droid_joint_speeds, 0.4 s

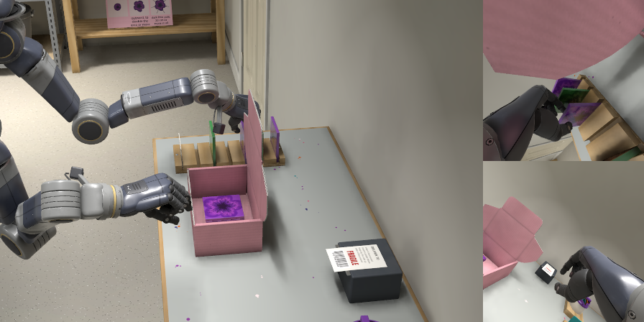R joints -30 16 77 126 49 -87 -49, 456 -280 253, 60 16 -79, 76 20 62, 9, tips 15 29 124, 15 63 125, 6 44 75, -10 40 66, -22 39 60. L joints 4 40 -8 63 -25 -65 -5, 661 305 95, 0 53 -85, -100 0 0, 10, tips 14 -29 125, 15 -64 125, 6 -44 74, -10 -40 66, -21 -39 59. Torso joints 666. Base. Camera 426 -1377 1041, 11 84 -53, 99 -13 0

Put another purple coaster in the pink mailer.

[0.00, 0.00, 0.00, 0.00, 0.00, 0.00, 0.00, 0.90, 0.000, 0.000, 0.000, 0.000, 0.000, 0.000, 0.000, 0.000, 0.000, 0.000, 0.000, 0.000, 0.000, 0.000, 0.000, 0.00, 0.00, 0.00, 0.00, 0.00, 0.00, 0.00, 0.99, 0.000, -0.018, 0.000, 0.002, 0.011, 0.001, 0.000, 0.000, 0.000, 0.000, 0.000, 0.000, 0.000, 0.000, 0.000, 0.000, 0.000, 0.000, 0.000]
